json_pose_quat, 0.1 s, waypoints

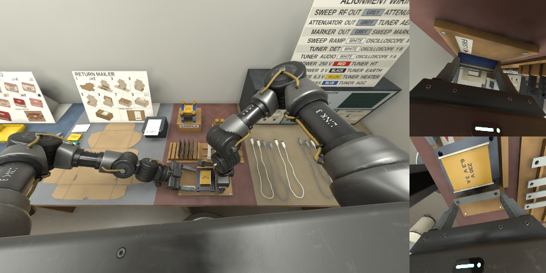R 323 -89 53, 0 0 -100, 100 -8 0, 95. L 336 34 39, -7 -82 -56, 100 -8 0, 78. Base. Head -4 54. Camera 123 -5 670, 58 -5 -81, -8 -100 0
{"right": {"position": [0.323, -0.089, 0.053], "rotation": [0.001, 0.736, 0.677, 0.001], "gripper": 0.095}, "left": {"position": [0.336, 0.034, 0.039], "rotation": [0.317, 0.649, 0.600, -0.344], "gripper": 0.078}, "base": [0.000, 0.000, 0.000], "head": [-0.077, 0.944]}

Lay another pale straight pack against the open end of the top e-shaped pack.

{"right": {"position": [0.323, -0.083, 0.051], "rotation": [-0.002, 0.733, 0.680, 0.001], "gripper": 0.084}, "left": {"position": [0.337, 0.044, 0.049], "rotation": [0.313, 0.651, 0.603, -0.339]}, "head": [-0.083, 0.941]}
